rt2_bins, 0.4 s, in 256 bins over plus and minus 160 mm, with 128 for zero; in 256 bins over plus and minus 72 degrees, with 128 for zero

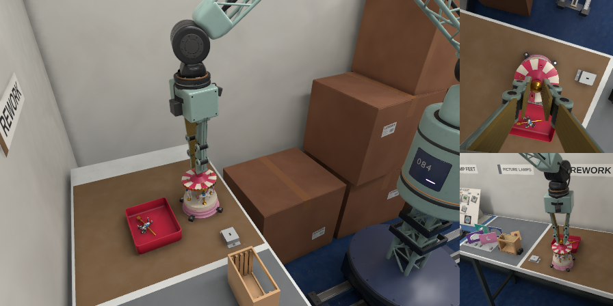R 916 -197 169, -1 -1 -100, -14 99 -1, 21. Camera 1135 501 668, -35 -76 -54, -91 42 0

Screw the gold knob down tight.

0 129 128 128 128 128 66 240
